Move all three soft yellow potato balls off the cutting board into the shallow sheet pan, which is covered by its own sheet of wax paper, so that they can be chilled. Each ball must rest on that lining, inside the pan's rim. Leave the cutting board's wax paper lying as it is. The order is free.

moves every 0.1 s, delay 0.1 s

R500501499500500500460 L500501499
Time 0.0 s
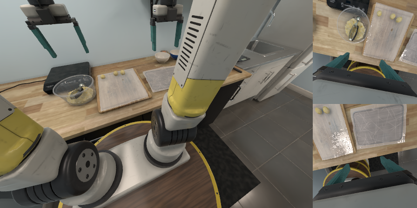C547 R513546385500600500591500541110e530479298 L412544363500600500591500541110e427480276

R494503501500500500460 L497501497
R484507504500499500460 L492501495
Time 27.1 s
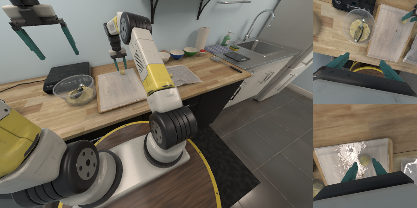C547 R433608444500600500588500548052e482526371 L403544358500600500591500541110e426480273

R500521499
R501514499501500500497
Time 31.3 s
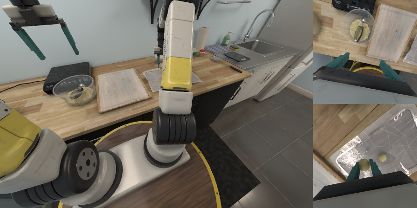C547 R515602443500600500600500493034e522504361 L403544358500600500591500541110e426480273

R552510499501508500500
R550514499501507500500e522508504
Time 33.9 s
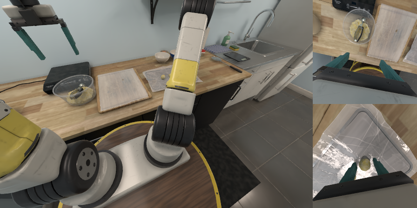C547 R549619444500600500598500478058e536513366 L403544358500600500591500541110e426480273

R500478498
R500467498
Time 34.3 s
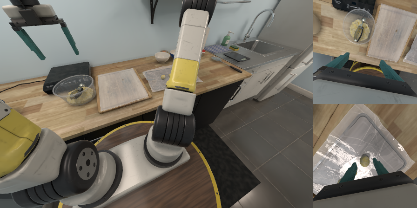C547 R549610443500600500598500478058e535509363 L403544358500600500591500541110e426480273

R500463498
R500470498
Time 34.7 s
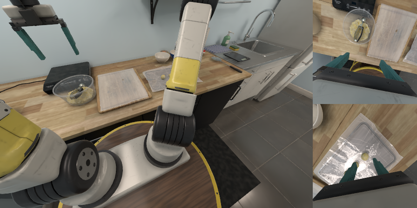C547 R549593443500600500598500478058e534505359 L403544358500600500591500541110e426480273

hold
hold
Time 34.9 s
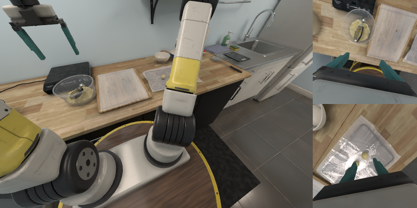C547 R549590444500600500598500478058e534505358 L403544358500600500591500541110e426480273

hold
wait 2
R500501498
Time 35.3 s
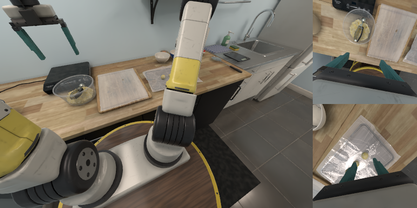C547 R549590444500600500598500478058e534505358 L403544358500600500591500541110e426480273

hold
hold
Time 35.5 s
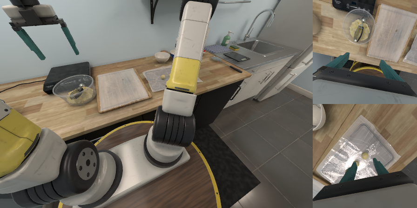C547 R549591443500600500598500478058e534505358 L403544358500600500591500541110e426480273

hold
hold
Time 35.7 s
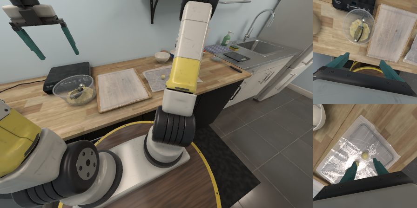C547 R549591443500600500598500478058e534505358 L403544358500600500591500541110e426480273

hold
hold
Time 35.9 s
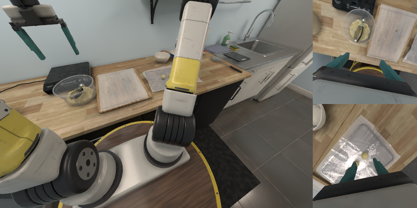C547 R549591443500600500598500478058e534505358 L403544358500600500591500541110e426480273

hold
hold
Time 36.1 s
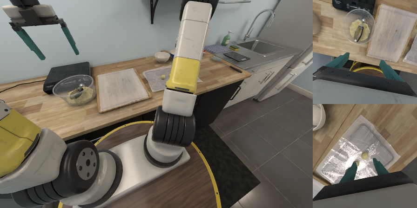C547 R549591443500600500598500478058e534505358 L403544358500600500591500541110e426480273

hold
hold
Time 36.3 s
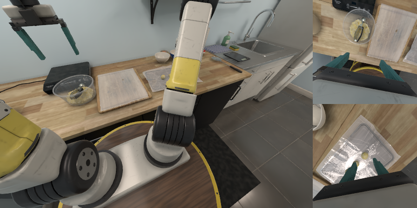C547 R549591443500600500598500478058e534505358 L403544358500600500591500541110e426480273

done
